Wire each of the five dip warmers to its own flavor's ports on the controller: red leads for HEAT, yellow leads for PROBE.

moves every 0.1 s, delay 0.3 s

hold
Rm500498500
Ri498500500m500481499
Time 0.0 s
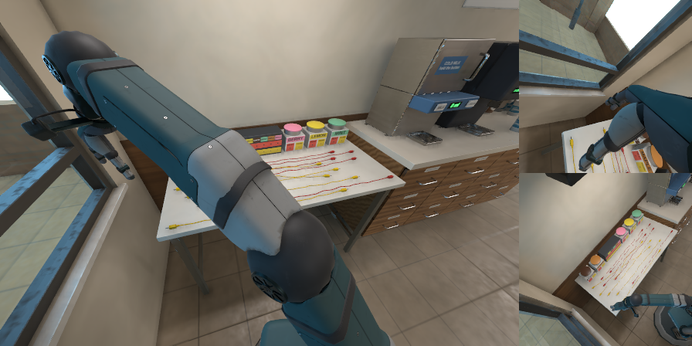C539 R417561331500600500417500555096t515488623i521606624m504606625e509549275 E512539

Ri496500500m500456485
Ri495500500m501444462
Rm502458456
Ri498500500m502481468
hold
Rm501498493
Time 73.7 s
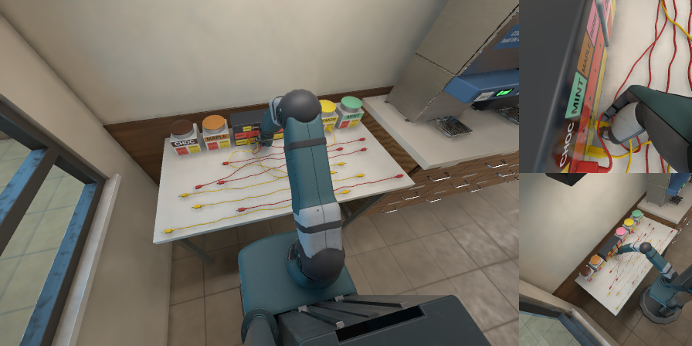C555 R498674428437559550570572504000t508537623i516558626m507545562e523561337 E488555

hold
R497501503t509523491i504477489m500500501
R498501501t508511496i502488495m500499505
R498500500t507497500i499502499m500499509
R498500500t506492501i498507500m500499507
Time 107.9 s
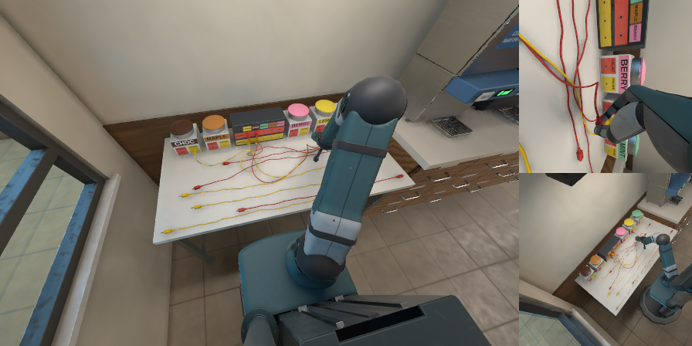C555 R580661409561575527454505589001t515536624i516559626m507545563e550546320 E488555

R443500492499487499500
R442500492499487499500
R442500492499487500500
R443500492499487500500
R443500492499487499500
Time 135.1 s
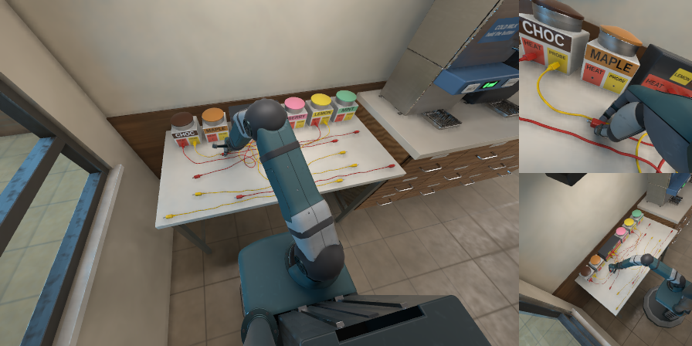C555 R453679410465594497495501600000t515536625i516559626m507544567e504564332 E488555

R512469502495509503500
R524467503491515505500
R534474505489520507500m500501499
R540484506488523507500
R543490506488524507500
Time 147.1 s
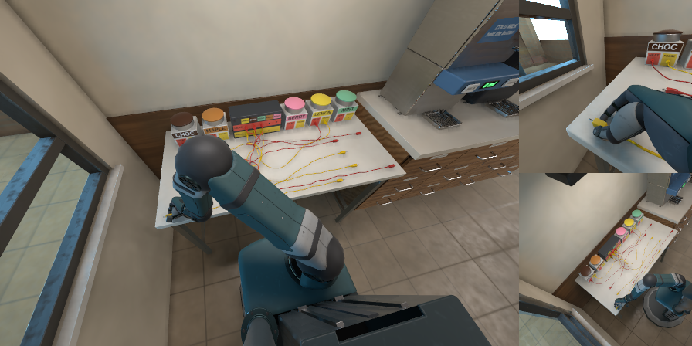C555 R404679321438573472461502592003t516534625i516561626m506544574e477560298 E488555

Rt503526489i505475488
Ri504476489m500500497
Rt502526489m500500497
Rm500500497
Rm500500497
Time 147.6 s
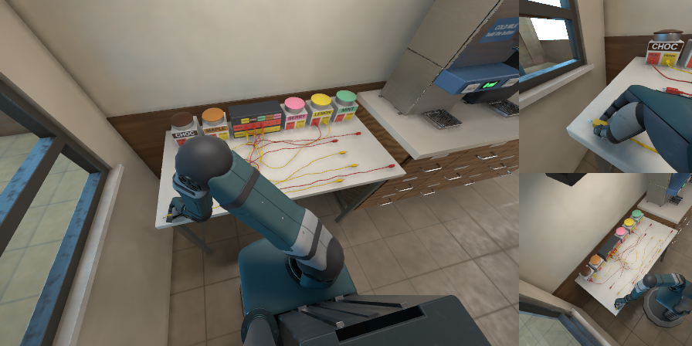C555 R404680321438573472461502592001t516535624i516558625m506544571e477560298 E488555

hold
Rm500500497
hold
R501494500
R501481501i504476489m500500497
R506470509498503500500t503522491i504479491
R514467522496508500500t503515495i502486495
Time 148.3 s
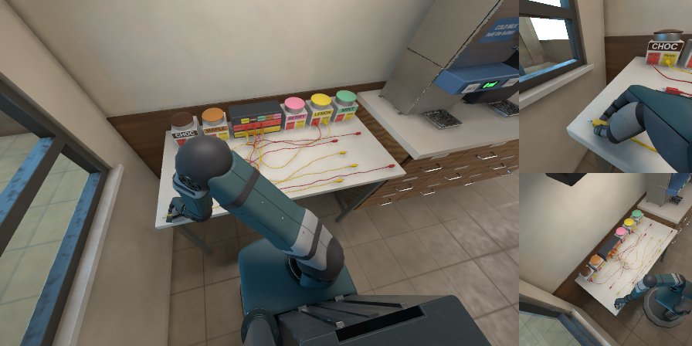C555 R404680321438573472461503592000t516536624i516558625m506544566e477560298 E488555

R520472535494512500500t503511497i498489496m500501499
R524481542493515500500t505511497i495487495
R528488545493516500500t507515495i500484494
R531492546493516500500t506519493i502483493
R534494545493517501500t505522492i504481492
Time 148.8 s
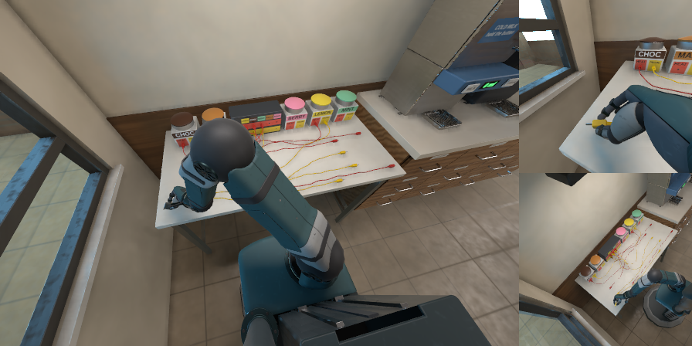C555 R409666329435572475471508595000t513536624i519559626m506544563e488550297 E488555

R538496543493517501500t503524491i504478491
R541497541494517501500t503526489i504476489
R543498539494517502500t503525489i502475488
R544498538494518502500
R545498537494518502500t505524489
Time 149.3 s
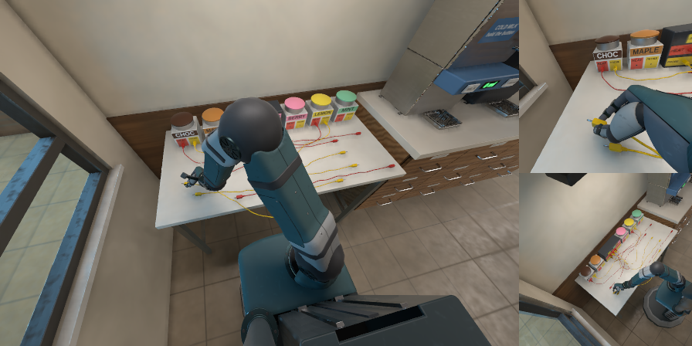C555 R425662352428568486501521598001t517536624i519559626m506545563e498545303 E488555

R546499535494518502500
R547500534494518502500
R548501533494517502500
R549501532495518502500
R549501532495518503500
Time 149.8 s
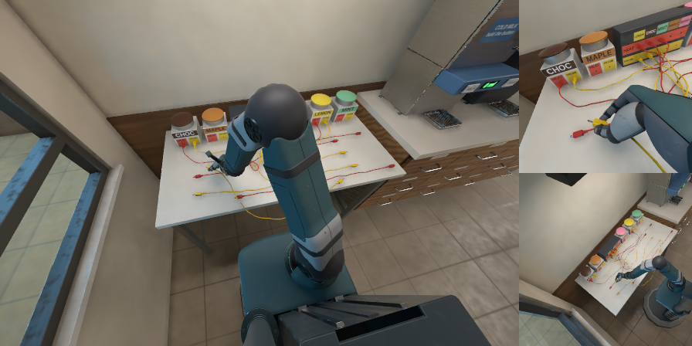C555 R447660372423564502530533589000t516537624i516559625m506545563e508543308 E488555

R548501532495518503500
R548501532495518503500
R548502533495517503500
R548503533496517503500
R548504533496517504500
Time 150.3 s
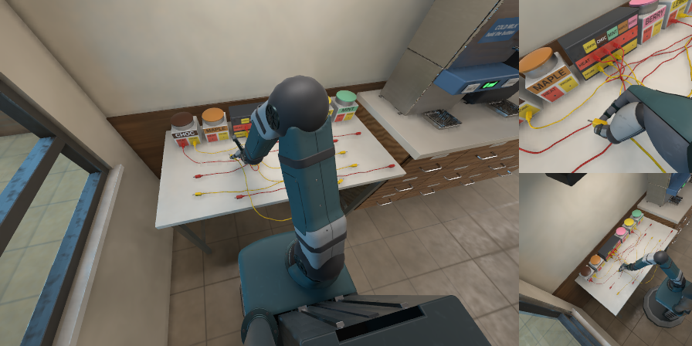C555 R472661389424561521555544571000t516537624i516559625m506545563e517543313 E488555

R547504533496517504500
R547505533496517504500
R545508534496516504500
R543511535496515504500
R540514538496514504500
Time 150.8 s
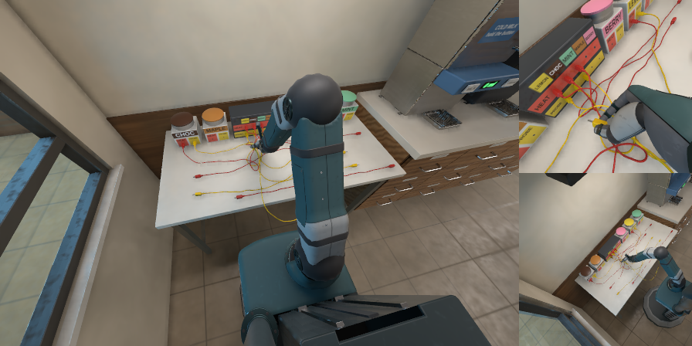C555 R496662407429559539570553547000t516537624i516559625m506545563e525546320 E488555

R536516540497513504500
R526517539498510503500
R512516535498506502500
R503512525
R501507514
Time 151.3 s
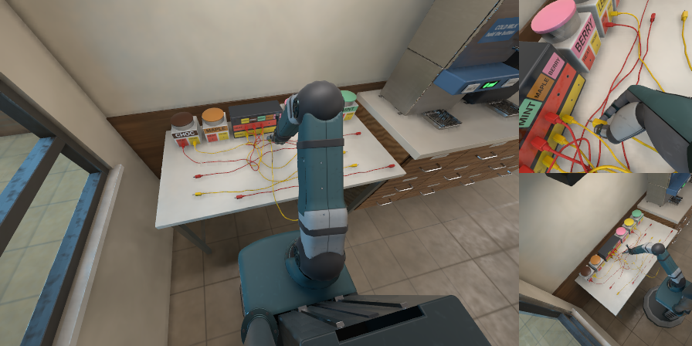C555 R516668427437557553575562523000t516537624i516559625m506545563e531556332 E488555

R501502505t503521492i504478491
Rt502514496i502485495
Rt502510497i502488496
hold
hold
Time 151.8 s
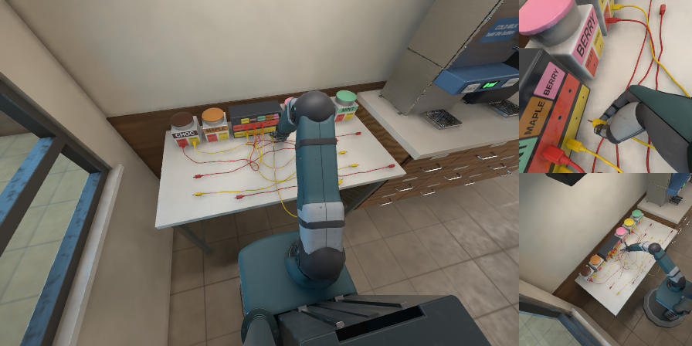C555 R519673438439557555575563517001t516536624i516559625m506545563e532564339 E488555

R500500500
hold
hold
R498501505503498499500
R497502510505496498500
R496502512504496498500
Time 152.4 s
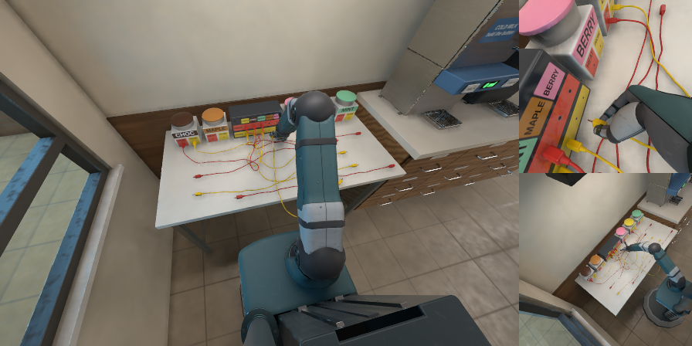C555 R519673438439557555575563518001t516536624i516560626m506545563e532564339 E488555

R497500511502498499500
R498500509
R498500508
R499500505
R499500503
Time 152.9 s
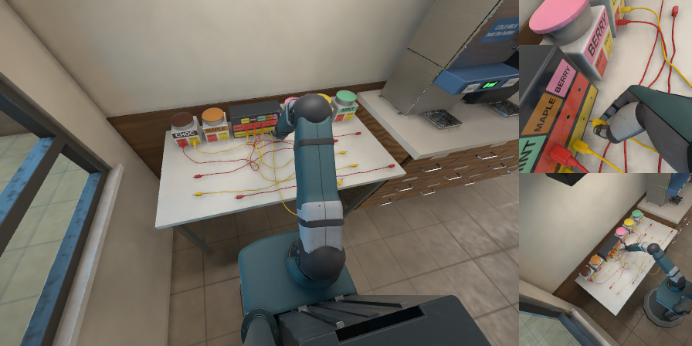C555 R518674443438556555576560524001t516536624i516560626m506545563e532567341 E488555

R500500502
hold
hold
Rt502514496i503485495
Rt502518494i503482493
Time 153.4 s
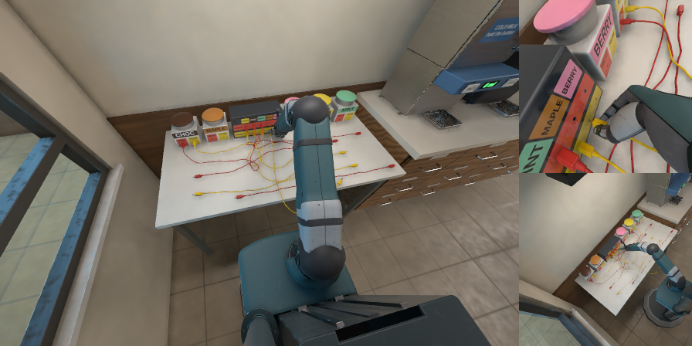C555 R517674445438556555576560524002t516536624i516559626m506545563e532569343 E488555

R499499503498502501500t502520492i503479491
R498499506496504503500t503522491i504477490
R497499507496504503500t504524489i505475488
R497499507497503502500t505524490
R497499507497503502500
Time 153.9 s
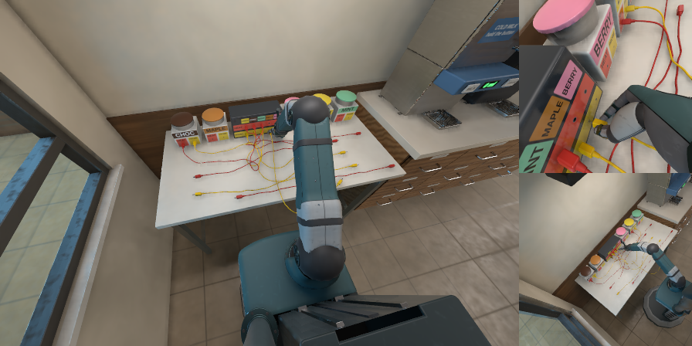C555 R517674446438556555576561523001t515536624i516559625m506545563e532569343 E488555

R497499507497504502500i505475489
R497499508498503502500
R497499509498502501500
R496499509499501501500
R496500508
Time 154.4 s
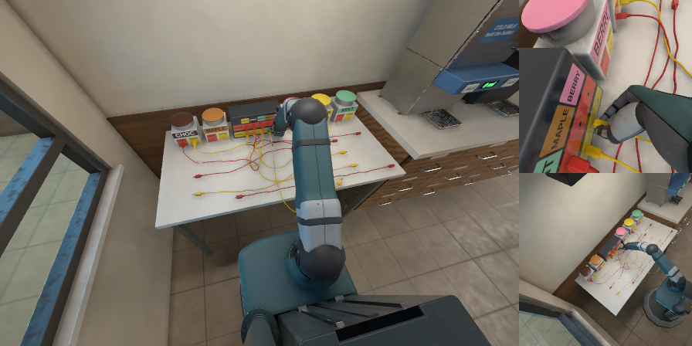C555 R517674448439557555574566513000t513537624i516559625m506545563e531571344 E488555

R497500507
R496501508
Rt506524490
hold
hold
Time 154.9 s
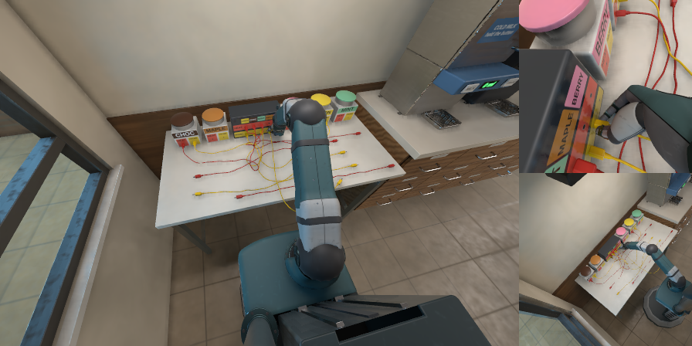C555 R516674450440558555573567510000t512537624i516559625m506545563e531572345 E488555

R497501503t503512496i502487495
R498501501t501500500i500499500
R498501500t500498500i500502500
R498501499t500496500i499503500
Rt501493500i500505499m500500502
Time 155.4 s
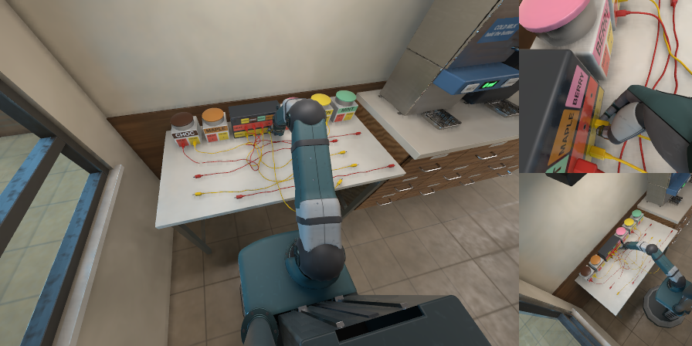C555 R516674449440557556573567510001t511537623i516560625m506545563e531572345 E488555

Rt503493501m500500504
R500499499t503495501i500503500m500500505
Ri500500501m500497506
R502498498m500499506
R509492492501498498500t501500500m500500505
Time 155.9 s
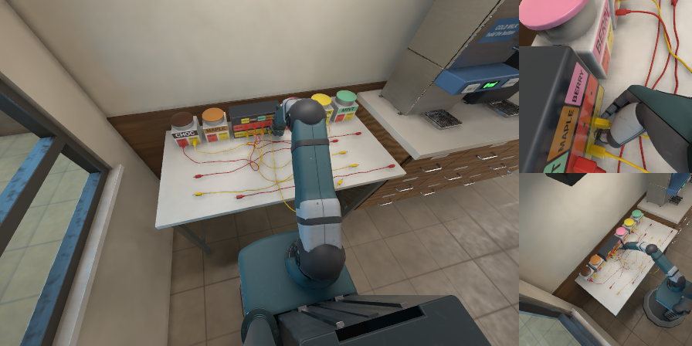C555 R516674449440557556573567511011t513529624i515566625m507545565e531572344 E488555

R517484484502494495500
R520480477503487490500m500500502
R519480473503480485500m500500502
R515483474504476482500
R512486477504475482500
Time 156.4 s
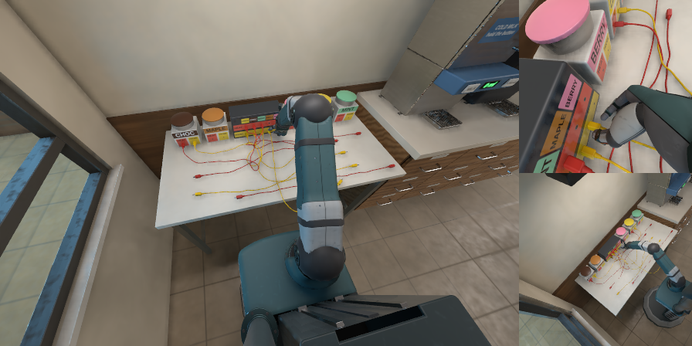C555 R521669444439559553576563517011t515528624i515565626m507544573e532567341 E488555

R509489479503475481500
R509491479503475481500
R509492478503475481500
R508493478503475480500
R508494478503476480500
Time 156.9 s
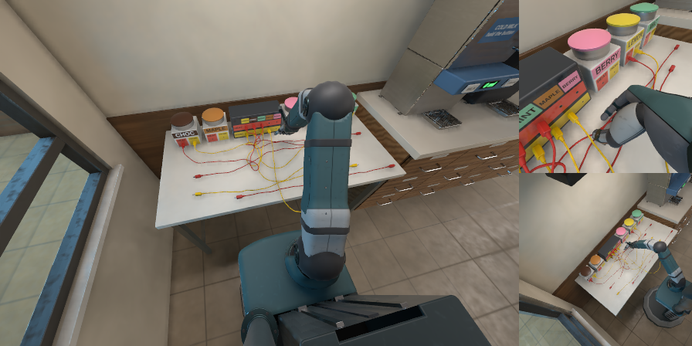C555 R528662430443576531576534555011t515528624i515565626m507544574e537555331 E488555

R508495478503476480500
R508495478503477480500
R508496477503477479500
R508497477502477479500
R508497477502477479500
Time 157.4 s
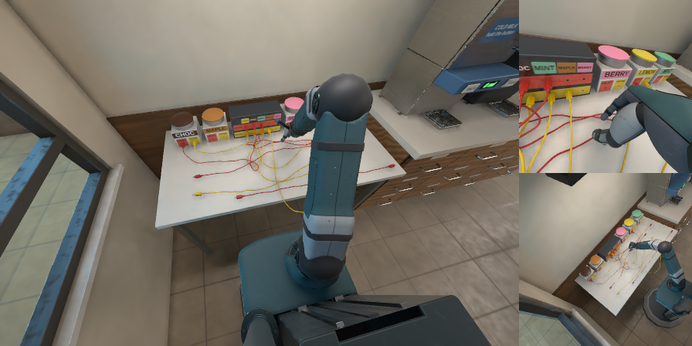C555 R534659418465592515551505586011t515528624i515565626m507544574e538547323 E488555

R508497477502477478500
R508497477502477478500
R508497476502478478500
R508498476502478478500
R508498476502479478500
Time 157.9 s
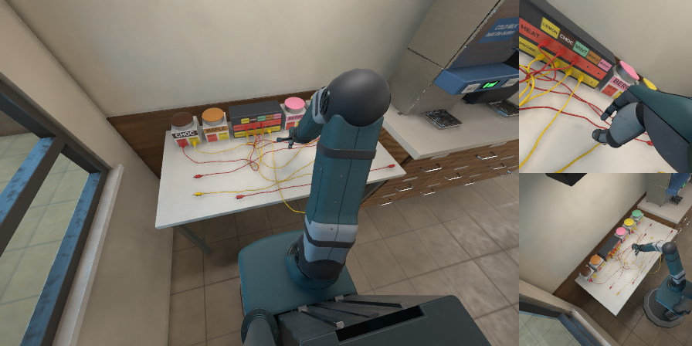C555 R540658405498599512509489599011t515528624i515565626m507544574e539542315 E488555

R508497476502479477500
R508497476501479477500
R509497476501480477500
R508498479501482479500
R507498483501485483500
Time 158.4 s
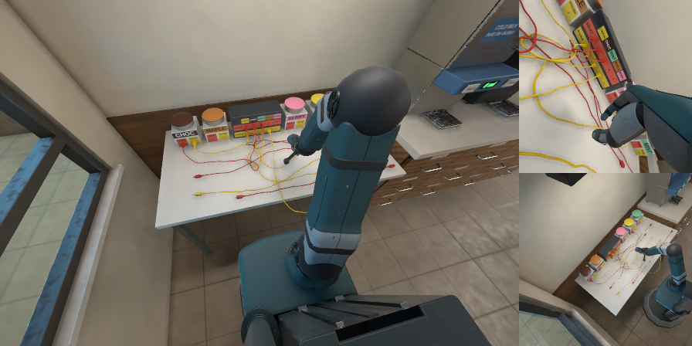C555 R545656392533592522464490593011t515528624i515565626m507544574e539537306 E488555

R504499490501492490500
hold
R501500500
hold
B500500501
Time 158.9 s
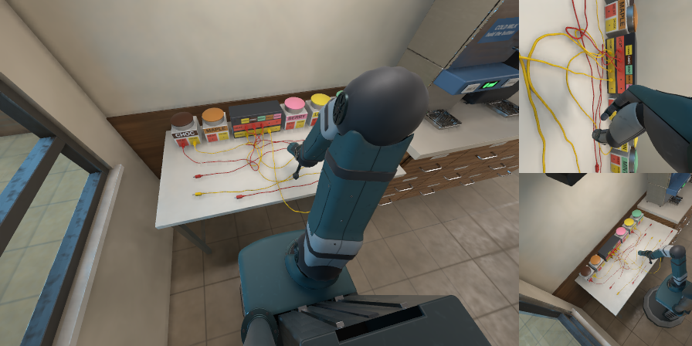C555 R549654384551579535441502581011t515528624i515565626m507544574e538534299 E488555

B501500508
B504500520
B507500535
R499500501 B509500548
R499500500 B510501559
R499500499500499500500 B512501567
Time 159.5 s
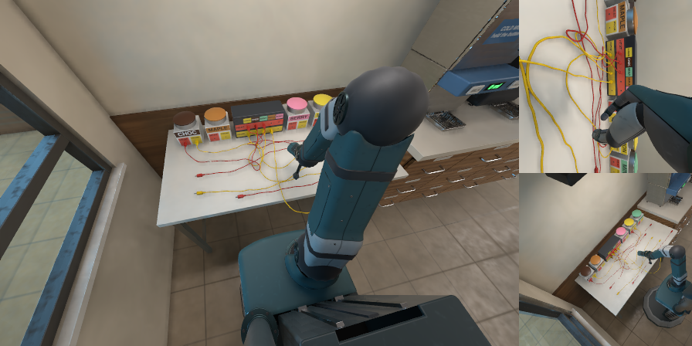C555 R549654384551579535441502581011t515528624i515565626m507544574e538534300 E488555

B513501572
B513501574
R500500500500500500500 B513501573
B512501568
B511501560
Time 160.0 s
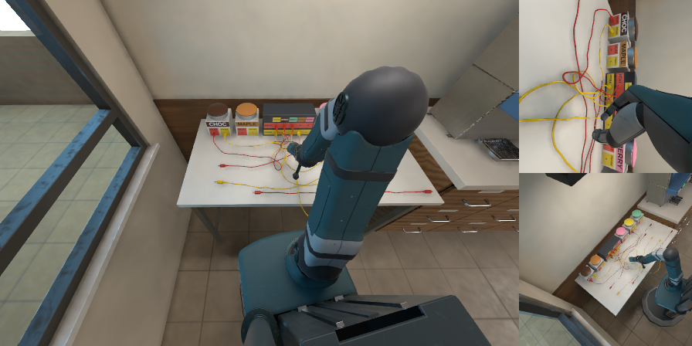C555 R548654384551579535441503581011t515528624i515565626m507544574e538534299 E488555

B509501550
B507500538
R501500500 B505500525
B502500512
R501500500 B494500509
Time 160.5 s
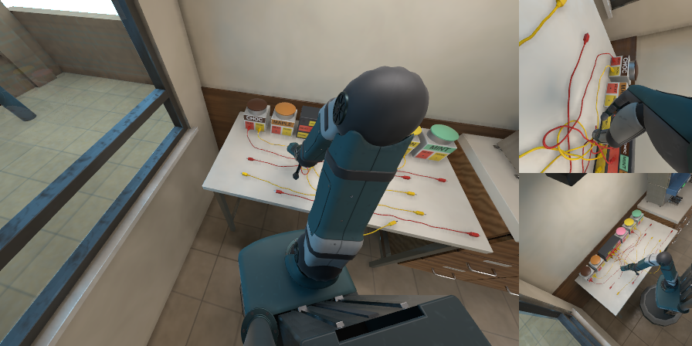C555 R549654384551579535441503581011t515528624i515565626m507544574e538534299 E488555

B483500518
B471499533
R499498498 B461499547
R499499499 B452498558
B445497567
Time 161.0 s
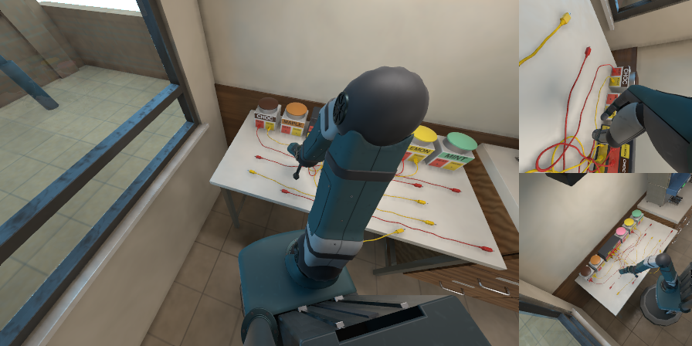C555 R549655384551579534441503581011t515528624i515565626m507544574e539534299 E488555

B440496573
B437496575
R500500500 B437496575
B438496573
B443496567
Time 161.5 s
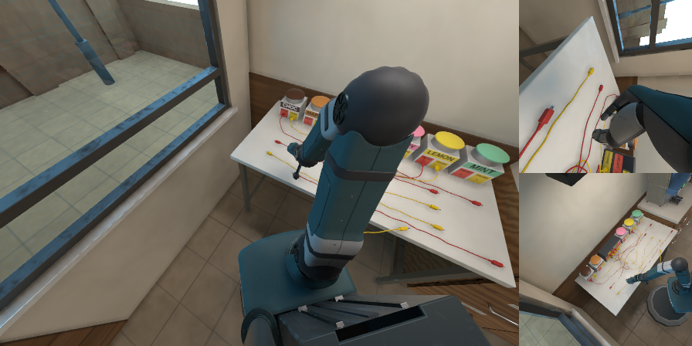C555 R549654384551579535441503581011t515528624i515565626m507544574e539534299 E488555

B450497559
B459498548
B469498536
B480499523
R501501501
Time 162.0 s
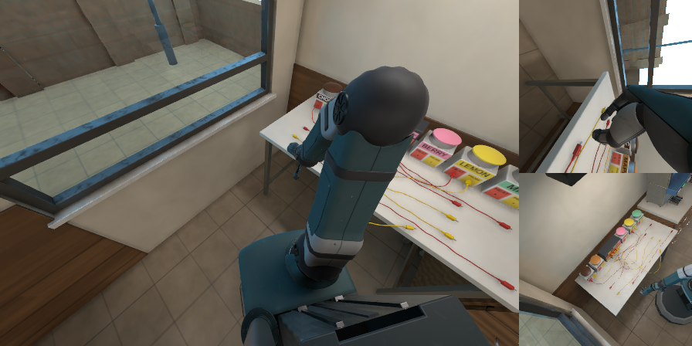C555 R549654384551579535441502581011t515528624i515565626m507544574e538534300 E488555

B499499496
B501499487
B500499478
R501499500500500500500 B500499468
B501499459
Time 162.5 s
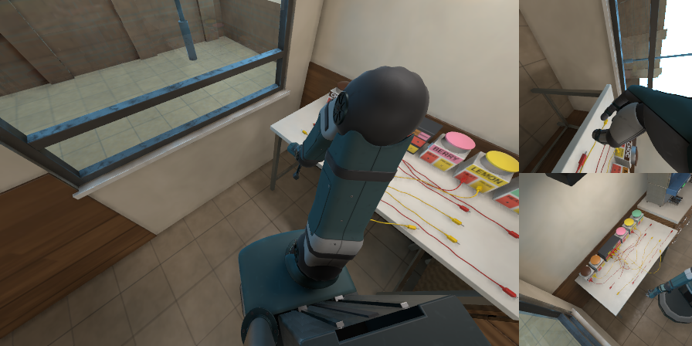C555 R549654384551579535441503581011t515528624i515565626m507544574e538534299 E488555

B501499452
R500500500 B501499445
R501500499 B501499438
B501499432
B500499427
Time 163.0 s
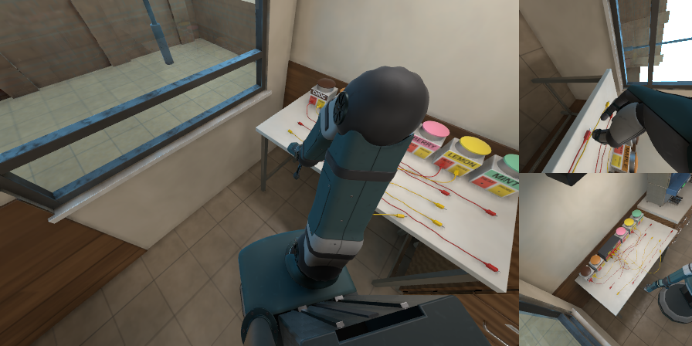C555 R549654384551579534441503581011t515528624i515565626m507544574e539534299 E488555

B500499423
B501499420
B501499418
B501499418
B501499418
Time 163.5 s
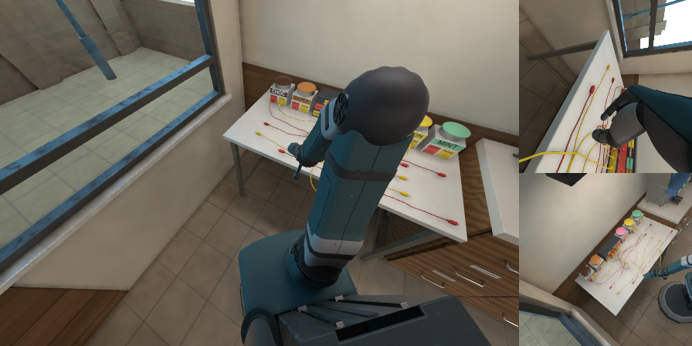C555 R549654384551579534441503581011t515528624i515565626m507544574e539534300 E488555

R501499500 B501499419
B500499421
B500499424
B500499429
B500499435
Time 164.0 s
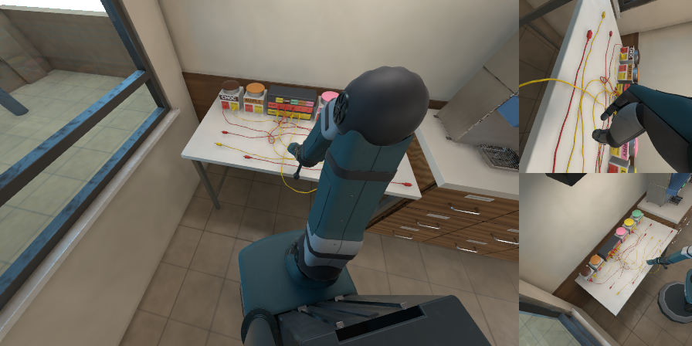C555 R549654384551579534441503581011t515528624i515565626m507544574e539534299 E488555

B500499441
R500500499 B500499448
B500499456
R500500500 B500499464
R500500500 B500499473
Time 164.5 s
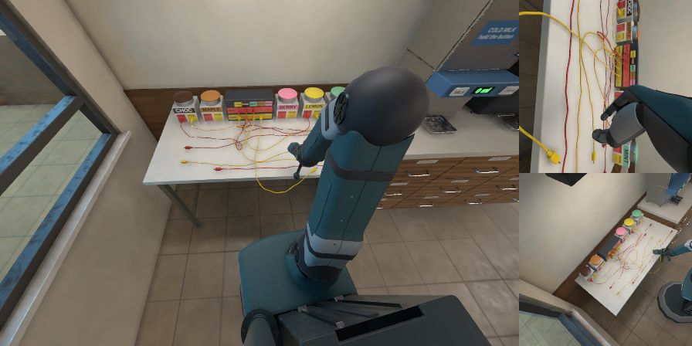C555 R549654384551579534441503581011t515528624i515565626m507544574e539534299 E488555

B500499482
R499500500 B499499491
hold
hold
hold
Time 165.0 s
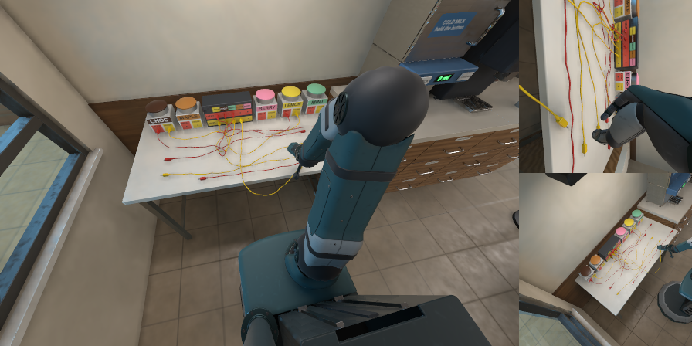C555 R549654384551579535441503581011t515528624i515565626m507544574e538534299 E488555

R501510500 B500500500
R502520500
R503528501
R504531501499501500500
R504529500
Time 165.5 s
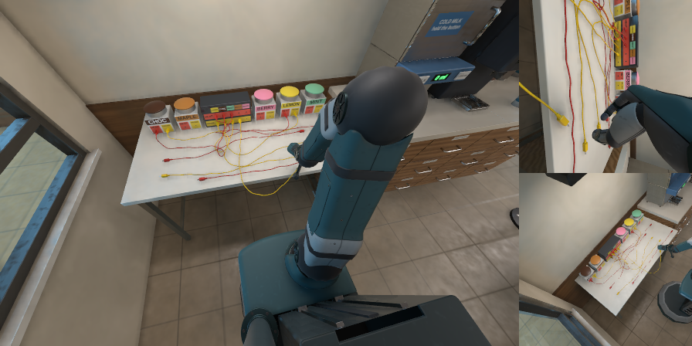C555 R549656384551579535441503581011t515528624i515565626m507544574e539535301 E488555

R503523499
R501513499
R500505500
hold
hold
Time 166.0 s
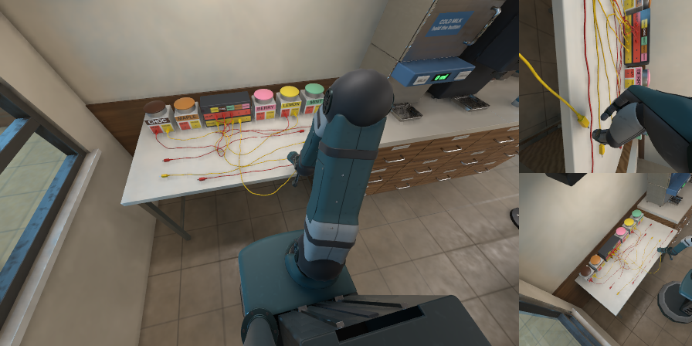C555 R551671384552579533442504581011t515528624i515565626m507544574e540542316 E488555

hold
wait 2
R500509499
R500518499501500500500
R500520500
R500516500
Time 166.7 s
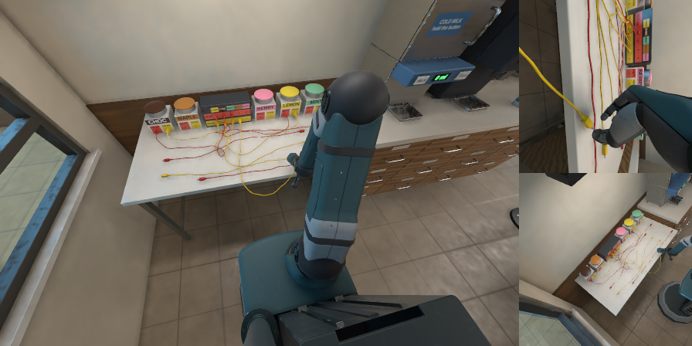C555 R551672384552579533442504581011t515528624i515565626m507544574e541543317 E488555

R499509500
hold
Ri500501500
hold
Rt500505500i500495500
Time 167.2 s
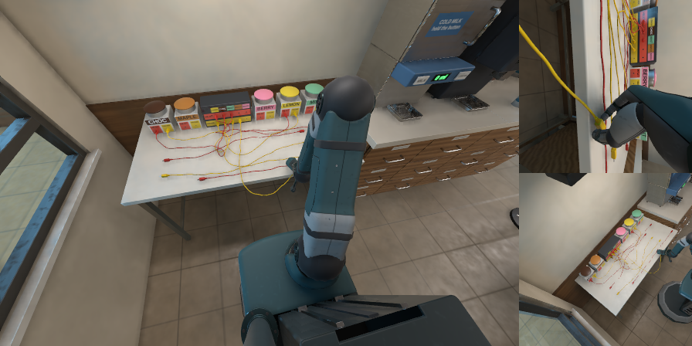C555 R551679384552578534442503581011t515528624i515564626m507544574e541549325 E488555

hold
Rt500505500i501494500
R501502499t500505500i501492499
Rt500504500i501492499
Rt500501500i501496499
Rt501509497i502487496m500500499
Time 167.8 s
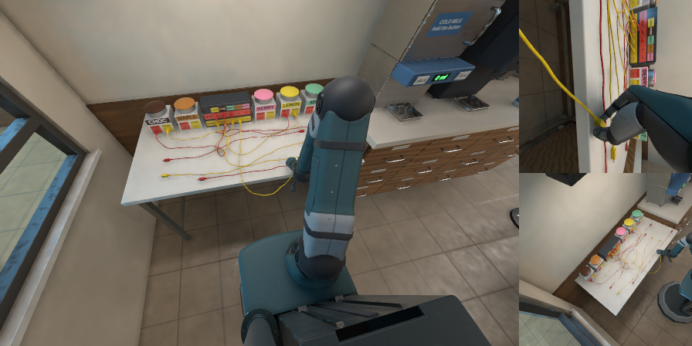C555 R551679384552578535442502581005t515533624i515562626m507544574e541549325 E488555

Rt502519492i504478491m500500497
Rt503525489i505472487
Rm500500497
Rm500500497
Rm500500497
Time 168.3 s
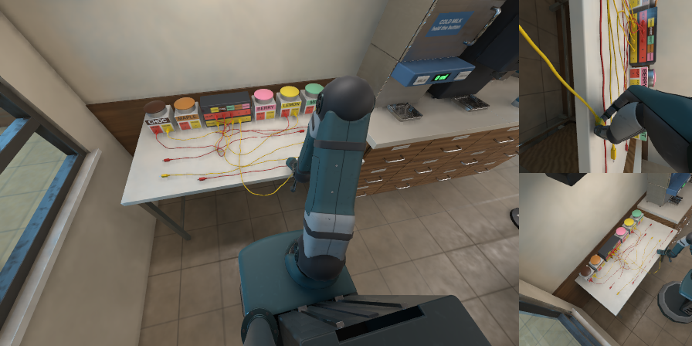C555 R551679384552578535442502581001t515536624i516559626m507544573e541549325 E488555

Rm500500497
hold
R500500498m500500497
R499488499
R496474501499499500500
R483465506499495499500t501516494i502479491m500500497
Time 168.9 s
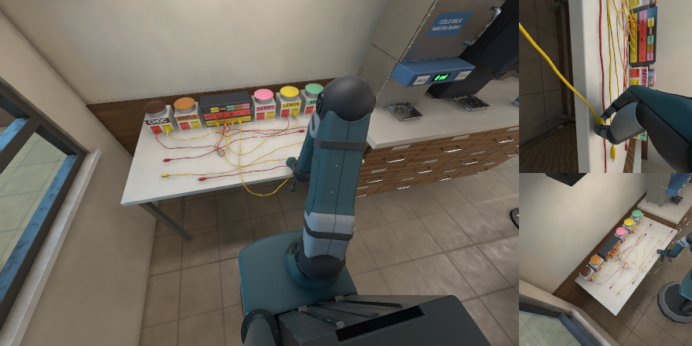C555 R551679384552578535442502582000t516537623i517559626m507544568e541549325 E488555

R468467511498490498500t501509497i501486495
R457476516498488498500
R450484517498487499500t502513496i503484494m500501499
R446491513498486498500t502516495i503482493
R443494509498485498500t502519494i503479492
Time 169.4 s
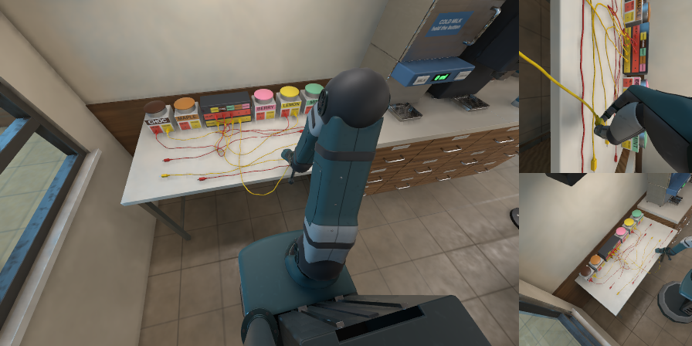C555 R541665388550578538434505575001t515535624i516559626m507544564e537540313 E488555

R441496504499485498500t502521492i504477490
R441497501499485499500t502523491i505475489
R440498498499486499500t502524490i505474488
R440499496499486498500
R440500495499485498500
